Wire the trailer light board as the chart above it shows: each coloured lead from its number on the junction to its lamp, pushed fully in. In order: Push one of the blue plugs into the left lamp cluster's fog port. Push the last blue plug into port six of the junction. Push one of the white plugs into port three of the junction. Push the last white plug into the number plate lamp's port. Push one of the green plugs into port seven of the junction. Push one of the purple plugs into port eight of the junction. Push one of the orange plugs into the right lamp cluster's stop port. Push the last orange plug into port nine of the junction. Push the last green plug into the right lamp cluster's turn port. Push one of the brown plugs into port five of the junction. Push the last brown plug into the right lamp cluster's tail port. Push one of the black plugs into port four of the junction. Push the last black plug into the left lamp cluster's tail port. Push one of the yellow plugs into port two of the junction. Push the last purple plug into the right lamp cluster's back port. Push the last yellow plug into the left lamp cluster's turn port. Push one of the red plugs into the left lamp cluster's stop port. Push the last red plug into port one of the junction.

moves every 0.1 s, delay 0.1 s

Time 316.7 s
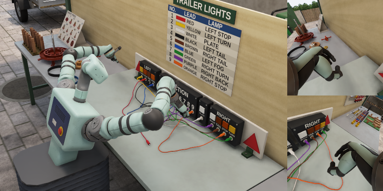C530 R550731606511589543566526429011t514523590i514556591m505536562e508689532 L450749813549583526554494416008t514476590i515446591m506464562e383703735

hold
hold
L501498492500502500500t500502500i500498500
L503499484500504500500
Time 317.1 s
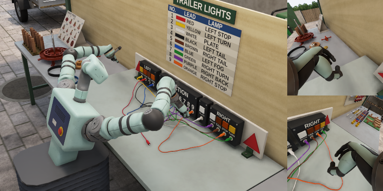C530 R550731606511589543566526429011t514523590i514556591m505536562e508689532 L451749813549583526554495416008t514476590i515446591m506464562e383703735

L506499471500506500500
L510499460500509500500
L512500452500511501500
L513500449500512501500
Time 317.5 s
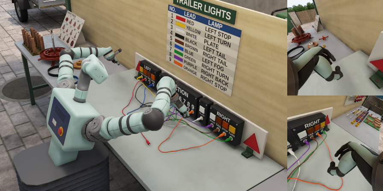C530 R550731606511589543566526429011t514523590i514556591m505536562e508689532 L454749801551583522546495411011t514477590i515444591m506464562e376702734

L513501448500513501500
L513501448499513501500
L514501447499513501500
L514500447499513501500
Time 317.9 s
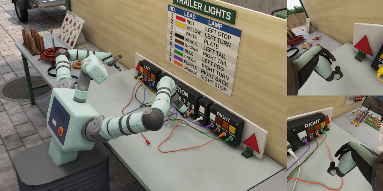C530 R550731606511589543566526429011t514523590i514556591m505536562e508689532 L460750778553584513529496404011t514477590i515444591m506464562e370703733

L513500447499513501500
L513501448500514500500e505494499
L514501448500514500500
L514500447500513501500
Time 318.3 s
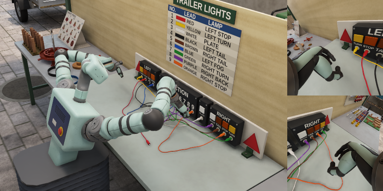C530 R550731606511589543566526429011t514523590i514556591m505536562e508689532 L466751755554584502509497400011t514477590i515444591m506464562e370702732

L513501448499513501500
L514501448499513501500
L514500447500513501500
L514500447500513501500
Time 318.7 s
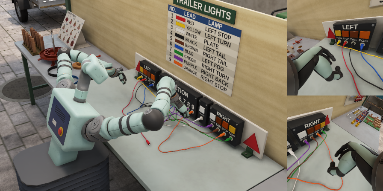C530 R550731606511589543566526429011t514523590i514556591m505536562e508689532 L471752735553585493492497400011t514477590i515444591m506464562e376699732

L514500448500513500500e531487498
L513500448500513500500
L513499448500513501500
L514499448500513501500
